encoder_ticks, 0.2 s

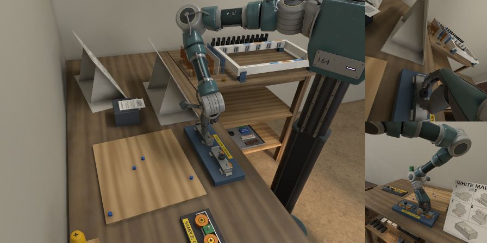R joints 63 70 -115 117 70 -86 -158, 225 -343 65, -1 0 -100, -84 -55 1, 28, tips 15 26 125, 24 69 126, 6 68 125, -10 40 63, -22 41 55. Torso joints 883. Base. Camera 968 118 754, -63 -49 -60, -64 77 4
2768,2847,738,3377,2842,1066,252,28,15,26,125,24,69,126,6,68,125,-10,40,63,-22,41,55,883,0,0,2048

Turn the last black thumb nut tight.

2771,2832,678,3449,2650,1021,127,29,15,26,125,24,69,126,6,69,125,-10,40,64,-21,40,57,883,0,0,2048
